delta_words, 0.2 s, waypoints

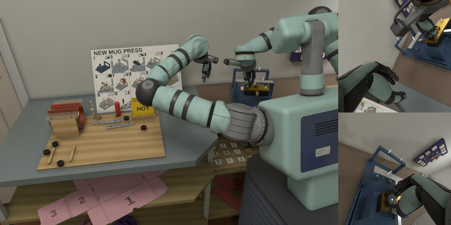R 338 557 1079, 0 100 0, 65 0 76, 16, tips 4 25 103, 18 52 105, 4 54 105. L 146 515 1076, 0 100 0, -39 0 -92, 29, tips 13 -19 105, 18 -60 105, 3 -60 105. Base. Camera 688, -2 54 84, 100 3 0

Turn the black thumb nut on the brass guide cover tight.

R left 1 up 1 near 1 tipaway 0 open 3t501499500i499501500m500502500 L right 0 open 1t499500500i500500500m500501500 B500500500
